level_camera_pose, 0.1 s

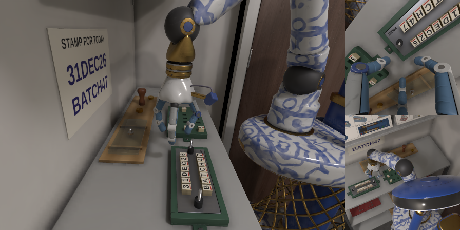R 18 242 441, -1 100 1, -93 0 -38, 60, tips 0 -39 146, 32 19 147, -33 19 147. Base. Camera 307, 2 40 91, 100 -5 0
R504561360499600501407500462060t500500500i500500500m500500500 B500500500

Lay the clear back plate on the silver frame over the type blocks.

R492560367499600501403500474093t500482500i517510500m483510500
